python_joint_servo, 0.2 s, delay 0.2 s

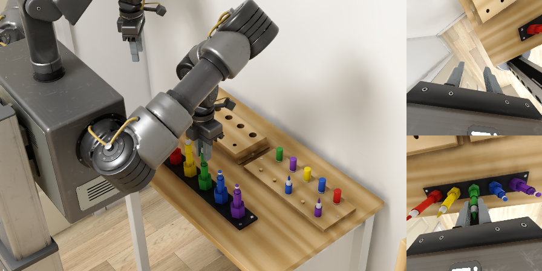R joints 117 -1 -129 121 -43 5 -161, 398 -62 127, 0 0 -100, 10 -99 0, 18. L joints 124 48 -120 121 -75 16 117, 451 336 231, 1 0 -100, -68 -73 0, 45. Torso joints 716. Base. Camera -373 -1194 1316, 44 64 -64, 80 -59 -5
right.servo_j([2.046, -0.015, -2.253, 2.118, -0.758, 0.096, -2.810])
right.gripper.move(0.018)
left.servo_j([2.158, 0.839, -2.089, 2.116, -1.313, 0.288, 2.036])
left.gripper.move(0.045)
torso.move(0.716)
base.move(0.000, 0.000, 0.000)

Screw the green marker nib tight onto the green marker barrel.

right.servo_j([2.012, -0.018, -2.259, 2.104, -0.767, 0.072, -2.716])
right.gripper.move(0.011)
left.servo_j([2.157, 0.838, -2.090, 2.113, -1.313, 0.288, 2.035])
